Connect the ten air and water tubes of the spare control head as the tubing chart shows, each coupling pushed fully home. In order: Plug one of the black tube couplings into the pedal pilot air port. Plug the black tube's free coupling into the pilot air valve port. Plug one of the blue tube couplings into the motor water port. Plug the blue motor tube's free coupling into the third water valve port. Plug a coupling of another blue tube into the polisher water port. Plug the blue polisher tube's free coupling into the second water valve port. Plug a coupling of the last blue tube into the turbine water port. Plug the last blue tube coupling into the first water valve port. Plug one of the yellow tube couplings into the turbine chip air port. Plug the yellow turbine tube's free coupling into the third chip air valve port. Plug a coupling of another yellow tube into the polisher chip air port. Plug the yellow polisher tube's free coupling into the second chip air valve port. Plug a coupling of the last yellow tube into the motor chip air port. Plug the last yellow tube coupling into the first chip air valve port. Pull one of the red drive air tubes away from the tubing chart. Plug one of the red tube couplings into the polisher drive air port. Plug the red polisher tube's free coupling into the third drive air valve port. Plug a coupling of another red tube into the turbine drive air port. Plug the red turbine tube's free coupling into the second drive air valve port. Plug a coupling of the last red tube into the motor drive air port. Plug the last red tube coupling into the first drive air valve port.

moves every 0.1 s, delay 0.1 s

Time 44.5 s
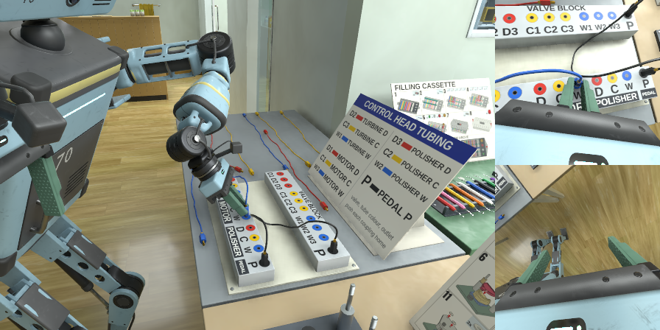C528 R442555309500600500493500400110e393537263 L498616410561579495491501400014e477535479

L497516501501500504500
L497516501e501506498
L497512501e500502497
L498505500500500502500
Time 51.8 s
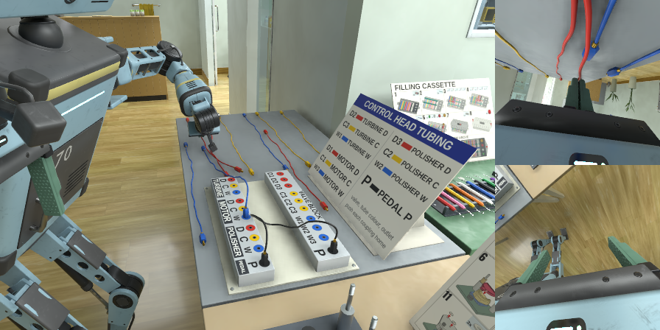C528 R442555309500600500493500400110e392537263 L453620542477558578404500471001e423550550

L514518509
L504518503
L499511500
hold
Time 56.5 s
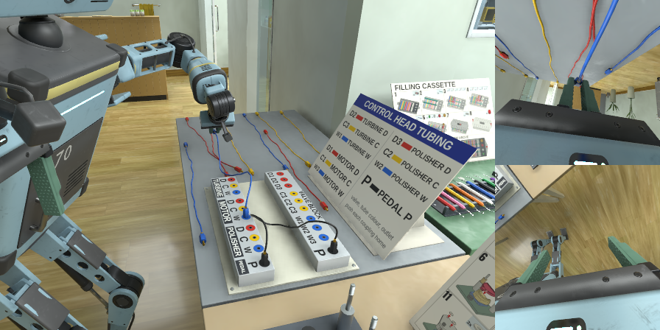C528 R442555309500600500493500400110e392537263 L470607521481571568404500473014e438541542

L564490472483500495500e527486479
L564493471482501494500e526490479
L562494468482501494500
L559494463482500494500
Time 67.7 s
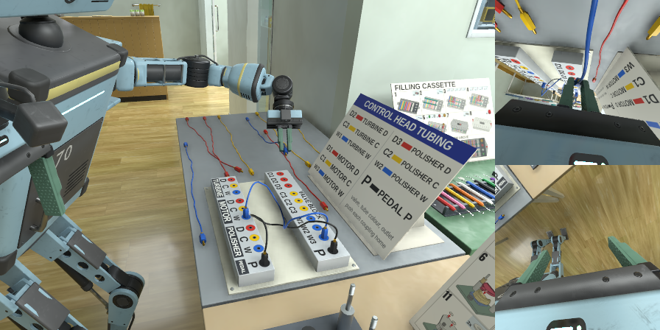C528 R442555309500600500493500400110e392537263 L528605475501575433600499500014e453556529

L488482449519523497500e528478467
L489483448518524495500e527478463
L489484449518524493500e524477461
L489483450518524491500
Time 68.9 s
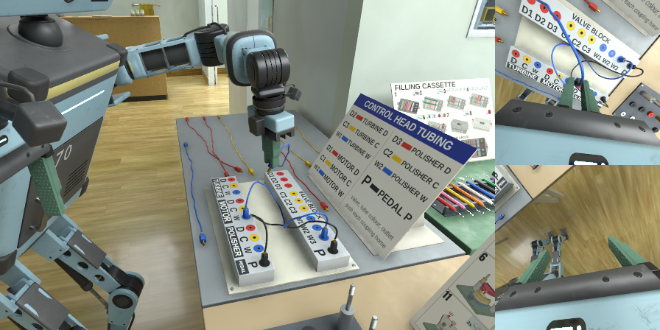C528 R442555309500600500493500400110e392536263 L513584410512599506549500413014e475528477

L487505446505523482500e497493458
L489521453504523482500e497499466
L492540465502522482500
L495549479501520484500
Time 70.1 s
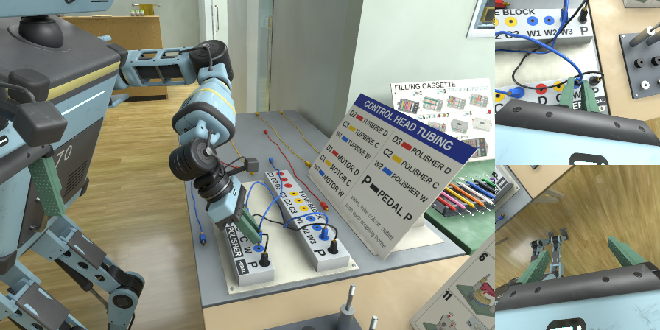C528 R442555309500600500493500400110e392537263 L505613381558581493490499400014e476538456

hold
L500502500
L500505501500500499500
L499507501
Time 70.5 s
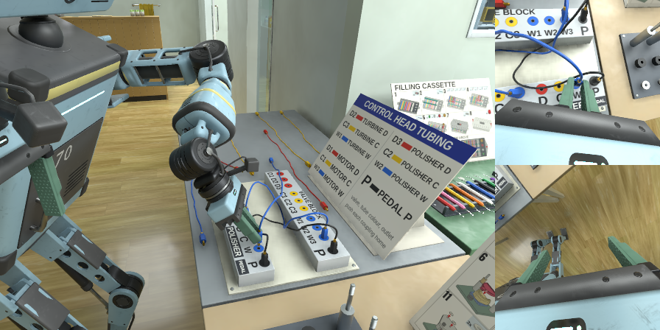C528 R442555309500600500493500400110e392537263 L506613381558581494490499400014e476538456

L499508500
L499508500
L499509501501500501500
L499508501
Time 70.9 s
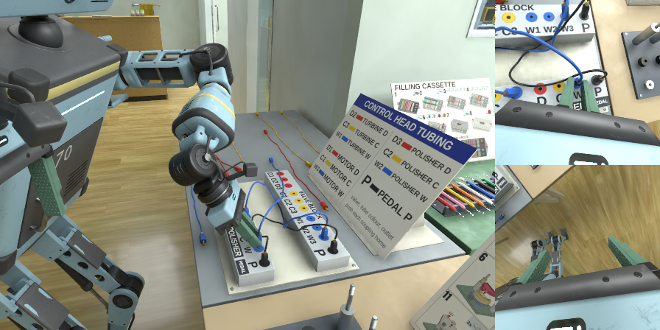C528 R442555309500600500493500400110e392537263 L505616382559580493490499400014e476540455

hold
hold
hold
L498511501500500503500
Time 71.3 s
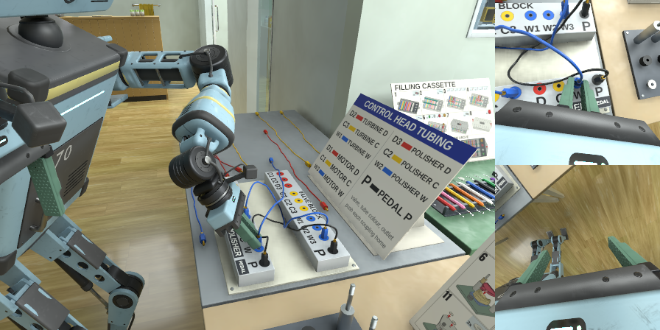C528 R442555309500600500493500400110e392537263 L505617382559580494490500400014e476541455

L497517501501500504500e500507497
L496517501
L497512501
L498506501500500501500
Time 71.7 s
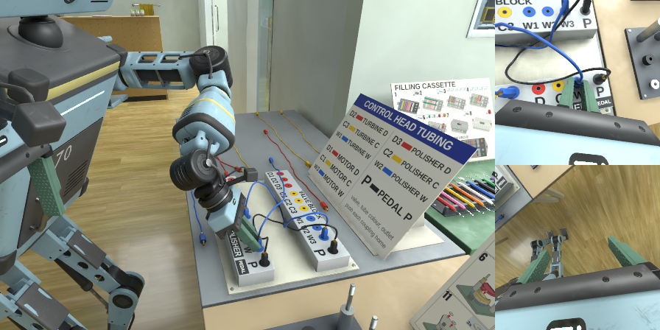C528 R442555309500600500493500400110e392537263 L505618382559581494490500400015e476541454

L500500500500500500500
L500499500500500500500
hold
hold
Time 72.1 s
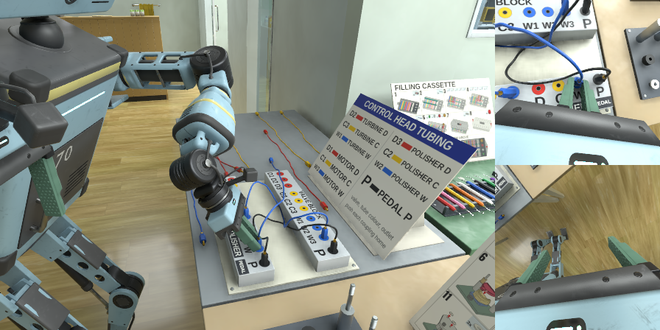C528 R442555309500600500493500400110e392537263 L505618382559581494490500400014e476541454

L500499500500500499510
L500499500500500499509
L500499500
hold
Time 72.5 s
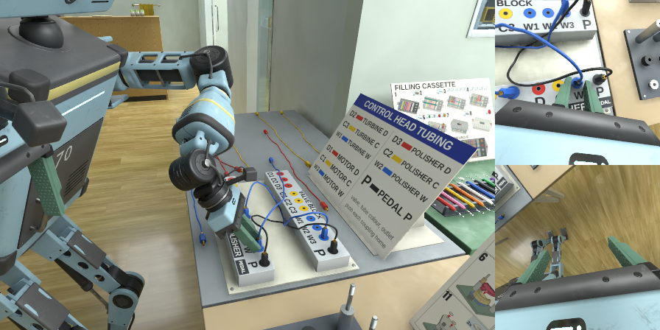C528 R442555309500600500493500400110e392537263 L505618382559580494490500400023e476541454

L499499500
L493491501
L487480502500501501500
L485467505500504505500e499474513
L487457509501508509500
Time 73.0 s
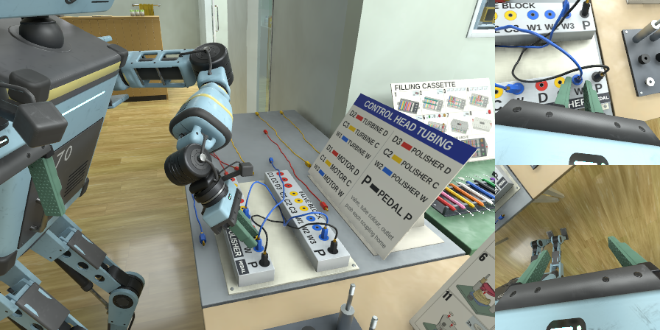C528 R442555309500600500493500400110e392537263 L503614382559580494490500401023e476538456

L494449514503512513500
L500447522504516516500
L506454535505518518500
L509468547507519519500
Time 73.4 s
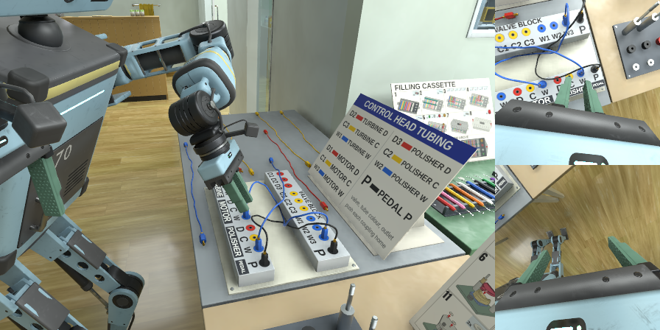C528 R442555309500600500493500400110e392537263 L499593388543589488473500404023e475525469

L513483555509520520500
L513496558510521520500e496507534
L513505559512521519500e497510525
L513509560513522518500e498510517
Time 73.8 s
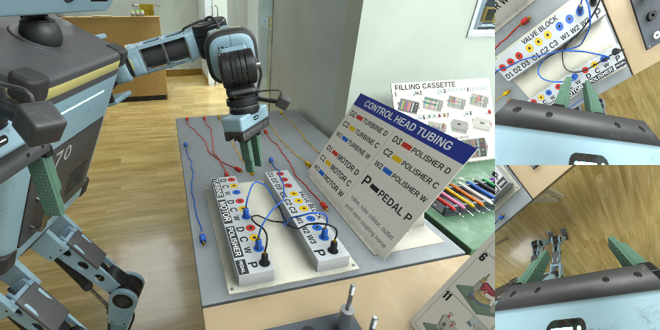C528 R442555309500600500493500400110e392536263 L504585410514599491447500415023e473525488

L512513559515522517500e500510508
L512514558517521516500e501507501
L511516557518521514500
L512518557518521512500
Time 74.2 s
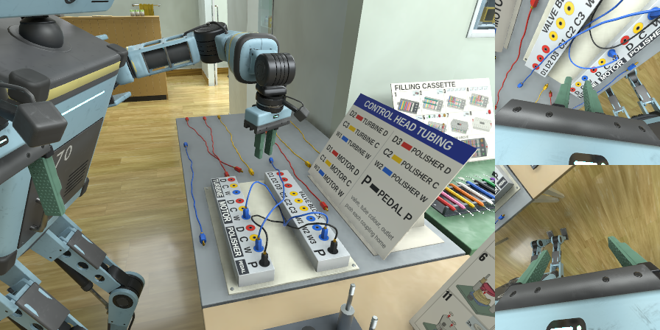C528 R442555309500600500493500400110e392537263 L510589435490599512423500437023e473529492

L512520558519521511500
L512522558520520509500e502508498
L511527558520520507500e501507501
L510531555520520505500
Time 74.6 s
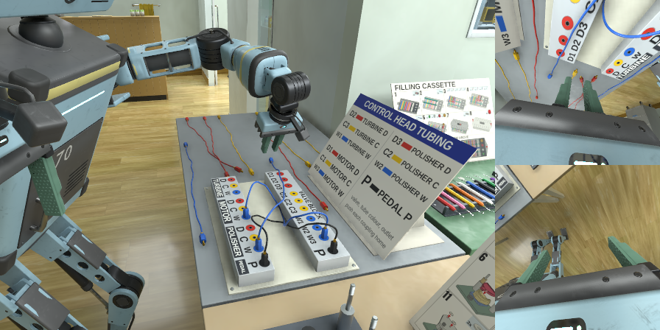C528 R442555309500600500493500400110e392537263 L515597459483589542407499463023e474533492

L507535549518517504500
L505534540515514502500
L503532531510510501500
L502524522506506500500
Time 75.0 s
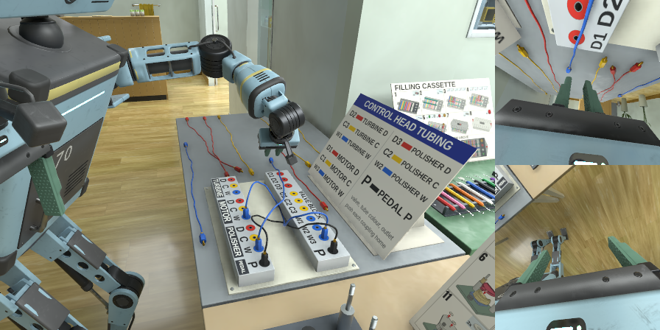C528 R442555309500600500493500400110e392537263 L518611480491574566401499487023e474539494

L501514512
hold
hold
hold
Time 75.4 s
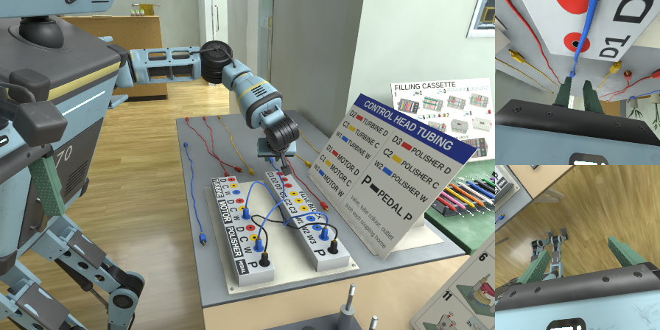C528 R442555309500600500493500400110e392537263 L519618486494571570400500492023e474543495

L501503509500501500500
L501506518
L501510527500502500500e495500514
L501512531
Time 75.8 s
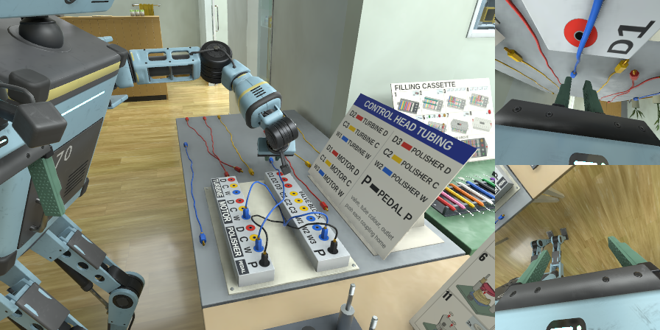C528 R442555309500600500493500400110e392537263 L519620491495571570400500493023e473543498

L501515529500502500500
L501517525
L501513515e496511509
L500510506e497511506
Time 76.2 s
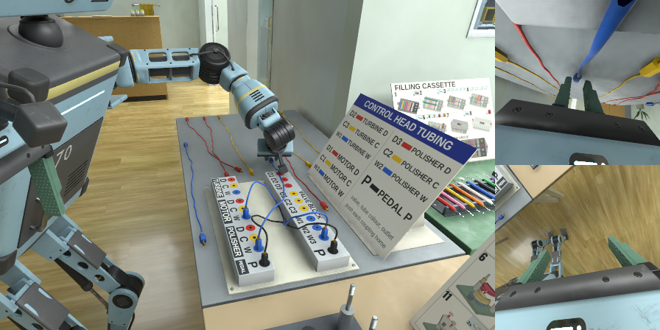C528 R442555309500600500493500400110e392537263 L520626503497571571400500496023e471545504

L500507501e498509503
L500506501
hold
hold
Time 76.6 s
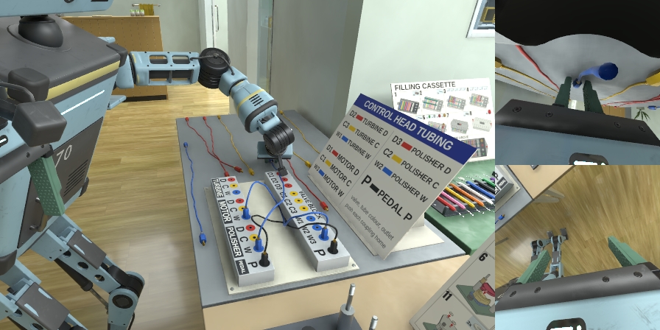C528 R442555309500600500493500400110e392536263 L520629503497571571400500496023e470549505

hold
L500501499500500500477
hold
hold
hold
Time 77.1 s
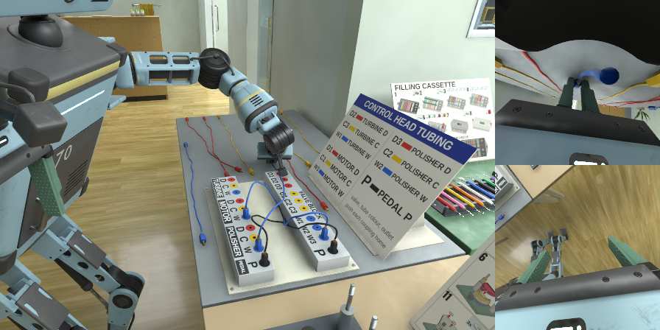C528 R442555309500600500493500400110e392537263 L520629503497570571400500496015e470550505

L500495499499500500500
L501483498498500500500
L505469493495500500500
L508458487490499499500
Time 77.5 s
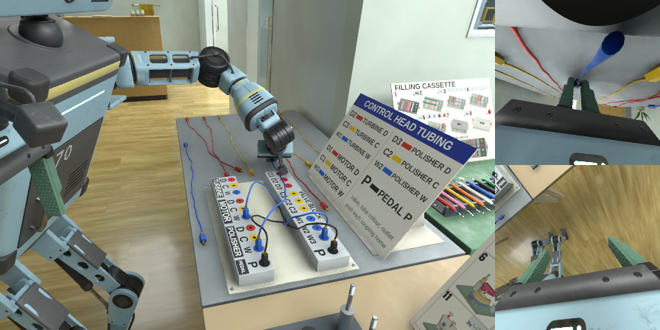C528 R442555309500600500493500400110e392537263 L520626503497571570400500496014e470548506

L515456476485497499500e497476503
L523460463480496499500e502480492
L530469450477496498500e508489481
L533480445475497498500e510499476
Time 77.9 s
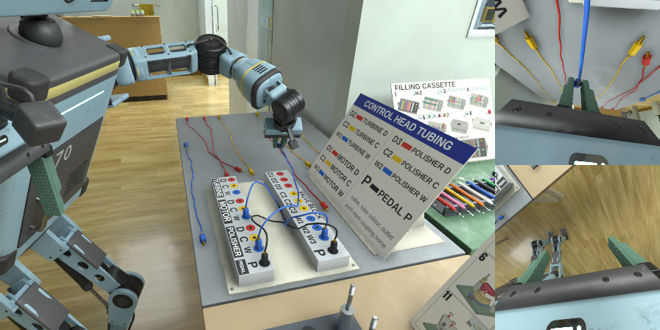C528 R442555309500600500493500400110e392537263 L526608493496585553400500492014e469539507

L533488441474497497500e511506473
L530493440473496496500e509506474
L525496438472496496500
L522496436472496495500
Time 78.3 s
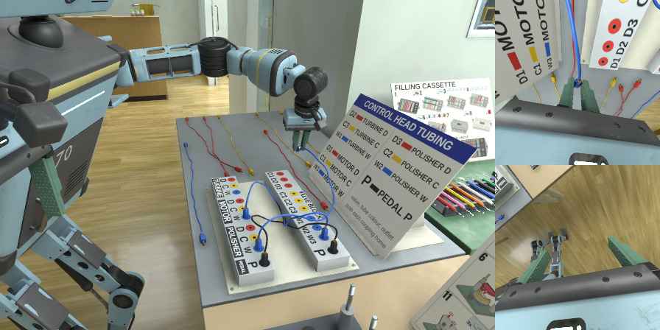C528 R442555309500600500493500400110e392537263 L539602468497598518401500487014e474540495

L518500435473496495500
L516501433473496494500
L513501433474496494500e503515487
L509500432475496494500e502515488
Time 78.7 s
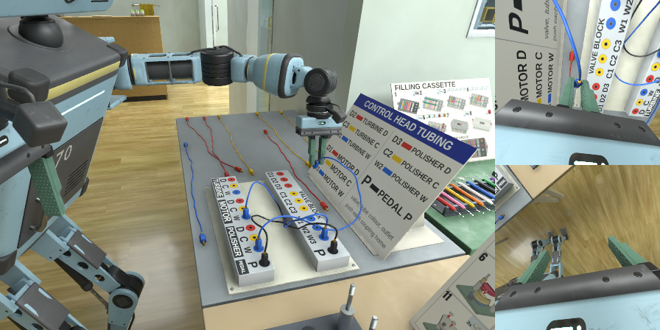C528 R442555309500600500493500400110e392537263 L547600440504597478402500482014e476545487

L501497433476496494500e501516496
L490495433477497494500e498516505
L483504444481497495500
L482519462488498497500
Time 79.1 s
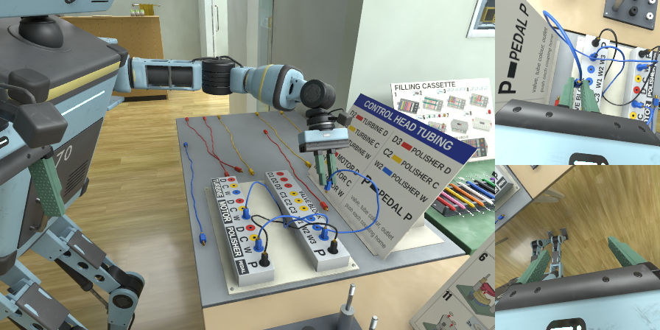C528 R442555309500600500493500400110e392537263 L547599411513583446403500477014e476552484

L486532478494499499500
L492532489
L496523496
L498511499
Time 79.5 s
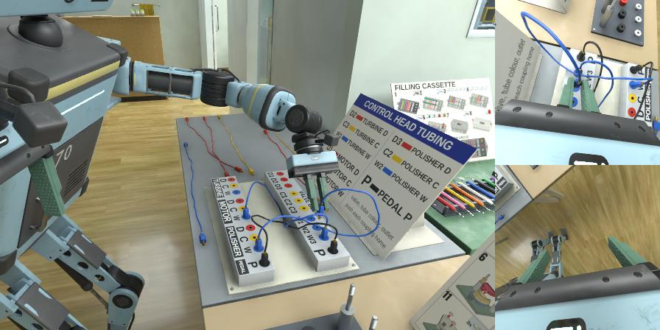C528 R442555309500600500493500400110e392537263 L542609400516576437403500475014e475561485

hold
hold
hold
L500502500498500500500
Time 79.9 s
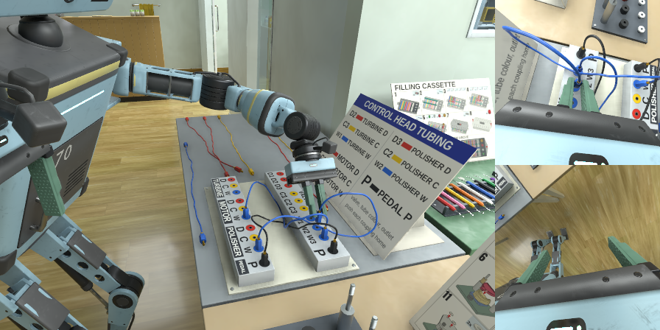C528 R442555309500600500493500400110e392537263 L541612400516576437403500475014e475562485

L500504501497500500500
L500507501
L500507500499500500500
L499509500
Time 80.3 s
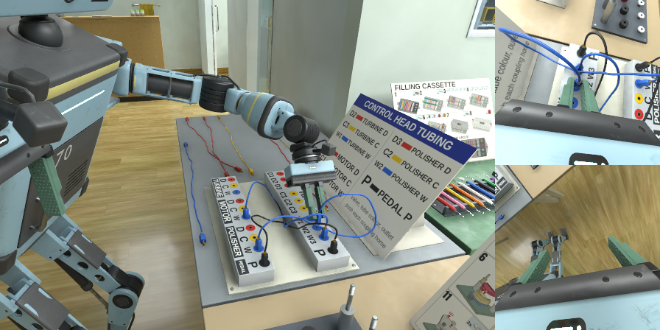C528 R442555309500600500493500400110e392537263 L541614400516575435403499475014e474564485

L499510500500500501500e500502498
L499510500
hold
hold
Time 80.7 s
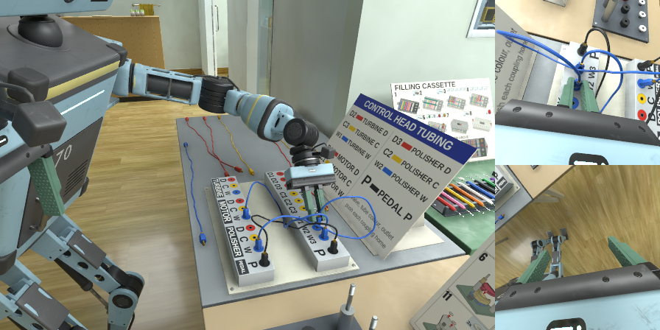C528 R442555309500600500493500400110e392537263 L542615400516574435403499475014e474565485

hold
L498515501503501501500
L497522502503501502500
L496522502
L497515501
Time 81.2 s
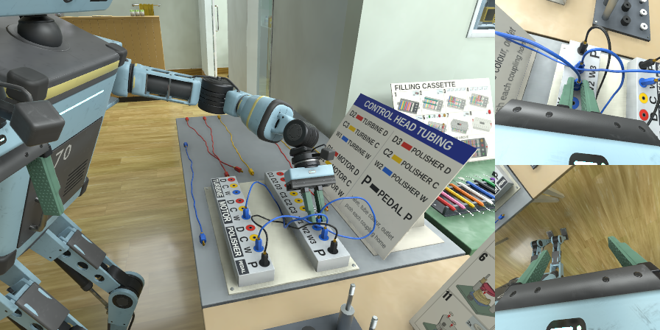C528 R442555309500600500493500400110e392536263 L542617400516574435403499475015e474566484

L498507500502500502500
L500499499501500500500
L500498499
L500497499
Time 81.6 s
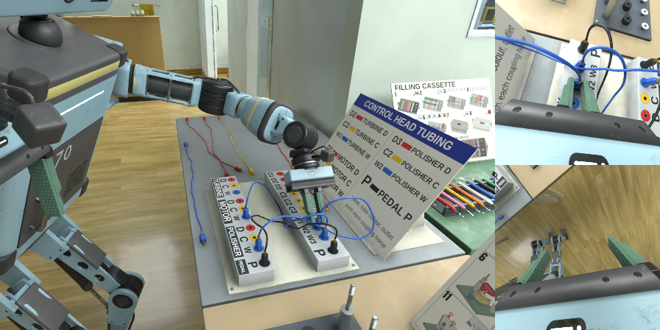C528 R442555309500600500493500400110e392537263 L542617400517574435403499475014e474566485

hold
hold
L500500500
hold
hold
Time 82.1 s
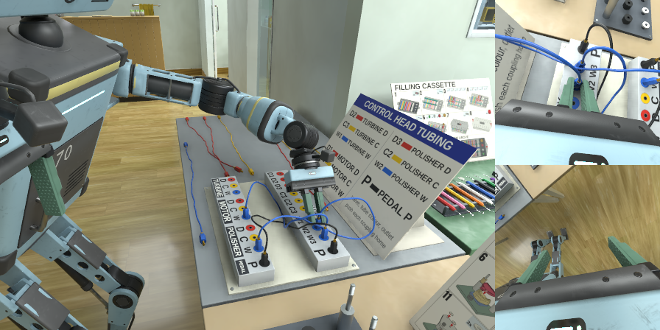C528 R442555309500600500493500400110e392537263 L542617400516575435403500475014e474566485

L500500500500500500500
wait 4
L500500500500500500510
L500500500500500500509
hold
hold
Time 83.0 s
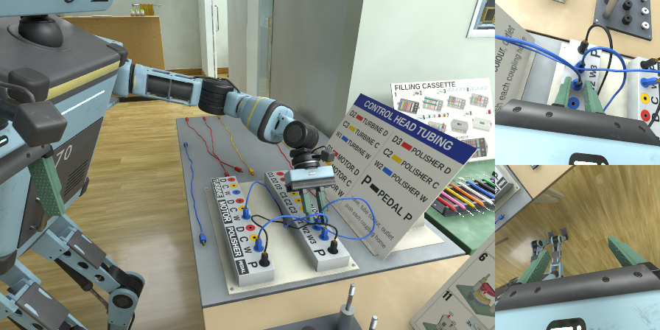C528 R442555309500600500493500400110e392537263 L542617400516575435403500475024e474566485

L499498502
L498490508499500500500
L496480514500498500500
L494475516504491501500
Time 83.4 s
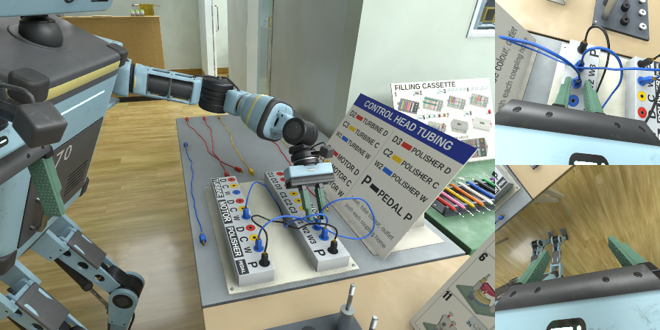C528 R442555309500600500493500400110e392537263 L541614402517574435403499475023e474565487

L493473513508484503500
L493473508511478505500
L493473504512473507500e505456494
L493474501512471509500e504458485
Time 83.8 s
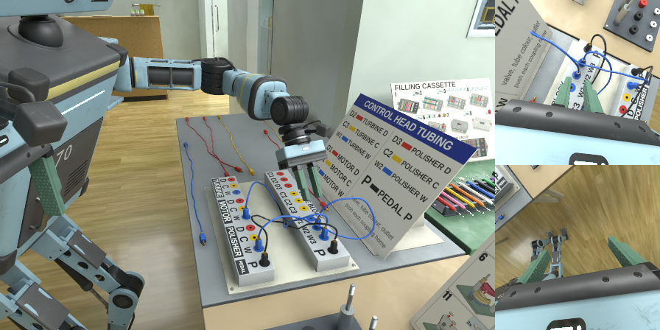C528 R442555309500600500493500400110e392537263 L538603407528582451413499451023e474553494

L492474500512470510500e505464475
L490476498511470511500e504469470
L487479497510470512500e503475467
L484482496508469513500e502480466
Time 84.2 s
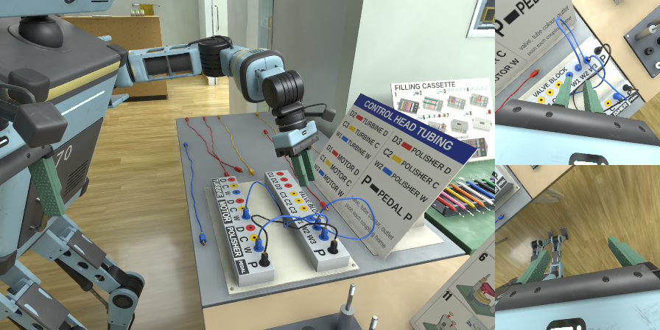C528 R442555309500600500493500400110e392537263 L534592406530593478442499418023e476537485

L482484495506469514500e501484467
L481488494505469515500e499491471
L480490494503470516500e499495475
L479493494501470516500e499497480
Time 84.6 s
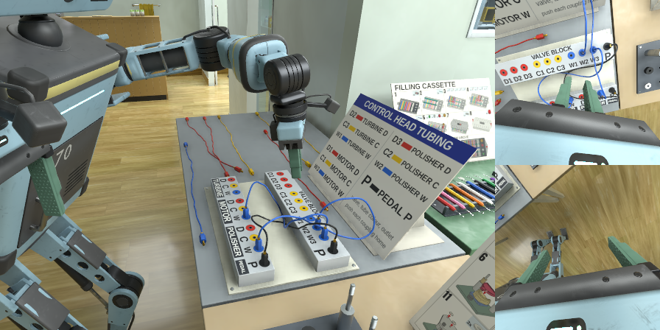C528 R442555309500600500493500400110e392536263 L526586404515599497485499401023e476530472

L478494495500470515500
L478494494498470515500
L478497494496470515500
L479497494494470514500
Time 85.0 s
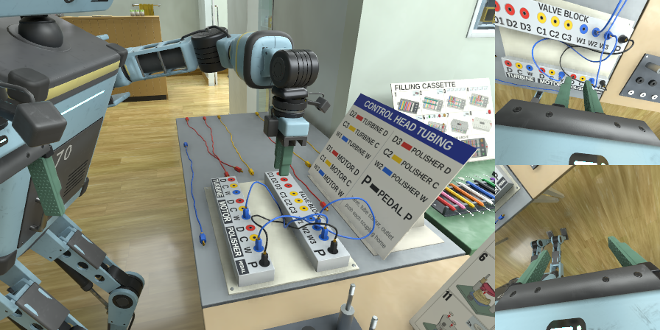C528 R442555309500600500493500400110e392537263 L517583402492600497530500405023e476530466

L478498495493470513500e501505520
L478498494491470513500e500502526
L478498494490470512500e499504532
L477499494489470510500e498508538
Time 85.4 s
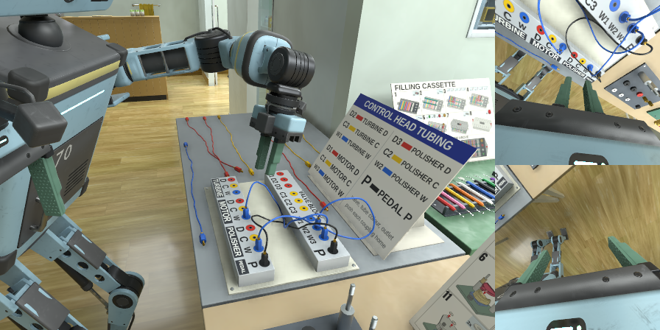C528 R442555309500600500493500400110e392536263 L507582399478595479568500427023e476532473

L476498493487469509500e495507543
L476499493486469508500
L476498493485470506500
L475499493485470504500
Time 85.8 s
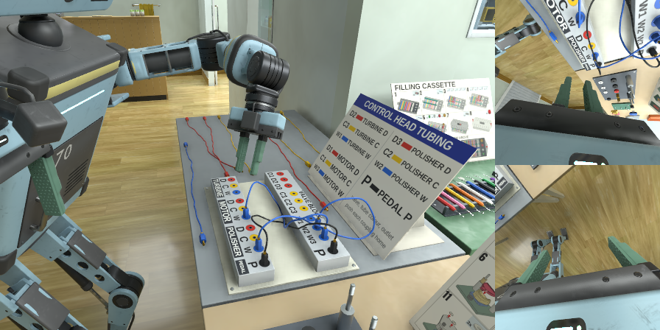C528 R442555309500600500493500400110e392536263 L497582397482586452593500464023e475534490

L475499493485471502500e486493535
L480498495488478501500
L485498495492487501500e492480510
L489499495495492501500e490455497
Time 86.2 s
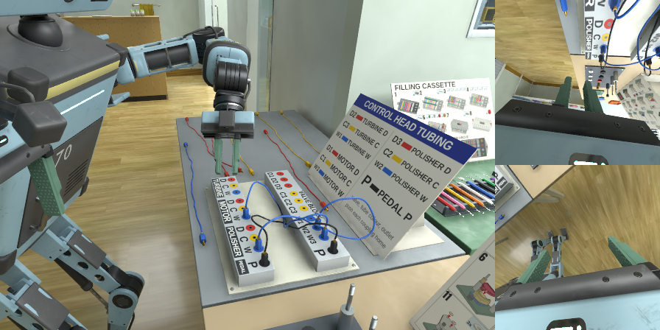C528 R442555309500600500493500400110e392536263 L488581394501575433600499500023e469533504

L489499495496493501500e485432482
L491500498496492500500e479426472
L494498500496491499500e477436468
L491499499495489499500
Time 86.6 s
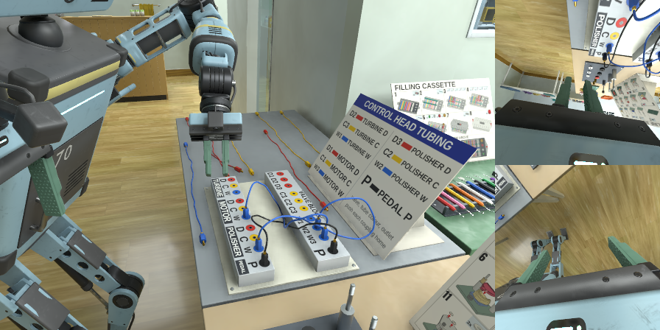C528 R442555309500600500493500400110e392537263 L483581393508570429599500511023e463508498

L486499496494487499500
L490499498495489498500
hold
hold
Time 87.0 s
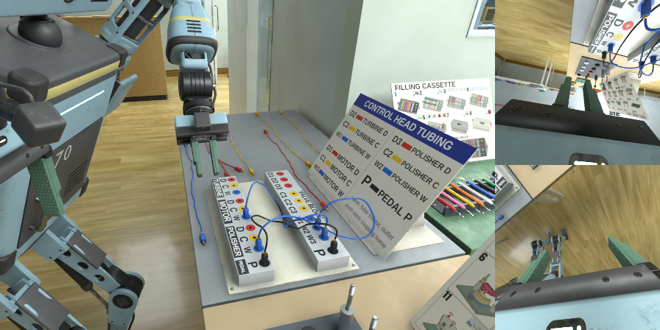C528 R442555309500600500493500400110e392537263 L479580392521565427596500527023e452486479

hold
hold
B501501505
B504504519
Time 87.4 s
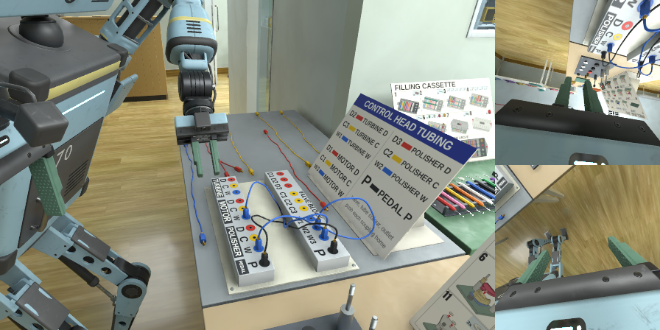C528 R442555309500600500493500400110e392537263 L479580392521564426596500527023e451486478

B509509537
B513513552
B514515561
B515516565
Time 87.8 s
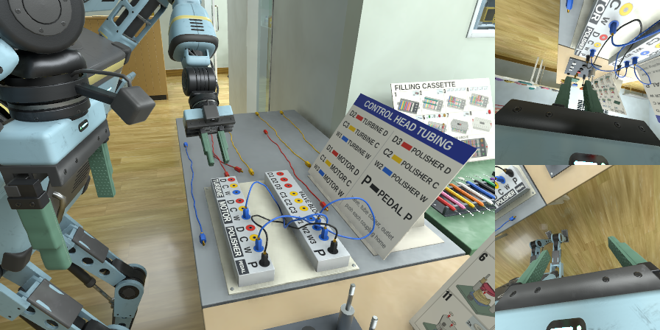C528 R458555322500600500505500400110e409537268 L485580409529564429592500538023e448486488

B514515561
B512513552
B508509538
B504505519
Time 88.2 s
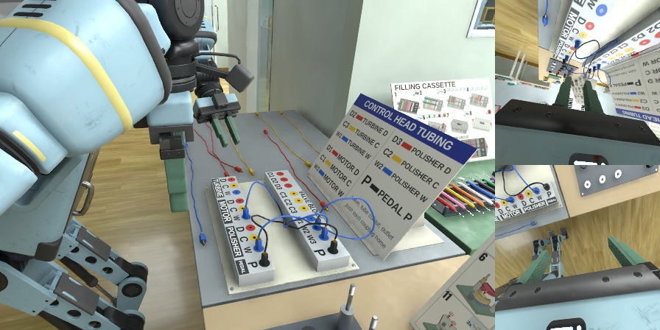C528 R478555344500600500522500402110e440537283 L489581434541564435585500553023e438486507

hold
hold
hold
hold
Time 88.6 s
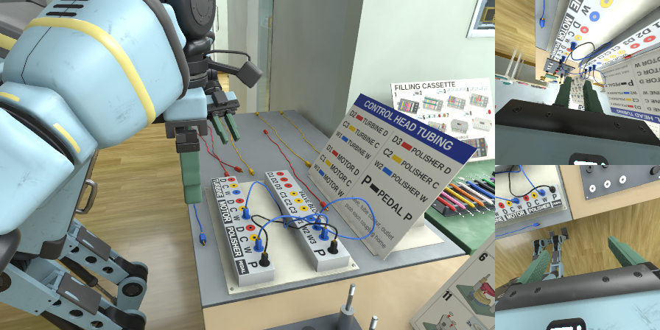C528 R479555346500600500523500403110e445537287 L489580436542564436584500555023e436486510

hold
hold
hold
L493508495500501500500
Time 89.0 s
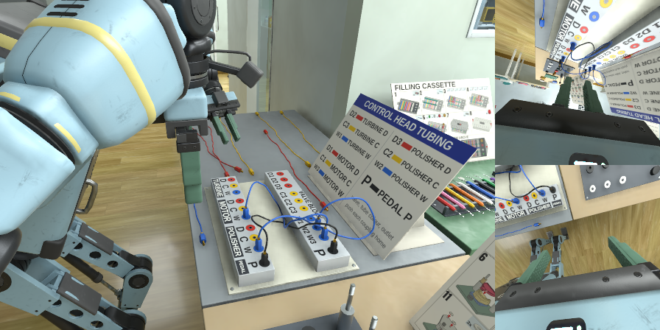C528 R479555346500600500523500403110e445537286 L489580436542564436584500555023e436486510

L486518490499502500500e511504486
L479527484498505499500e521516491
L474534479498509499500e529530500
L472542474497513498500e537546506
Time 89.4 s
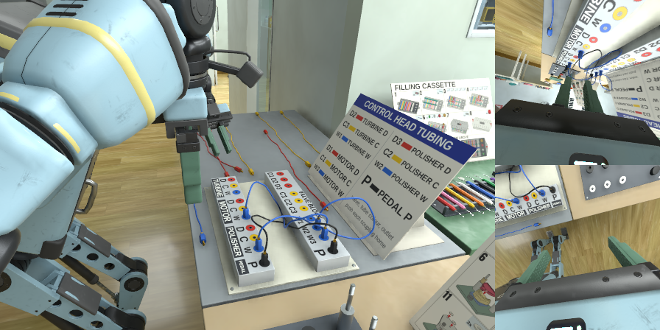C528 R479555346500600500523500403110e445537286 L482589431539563433586500550023e441489506

L472547471496515498500e540559505
L477546469496515499500
L483543470496513499500
L489534475497508499500
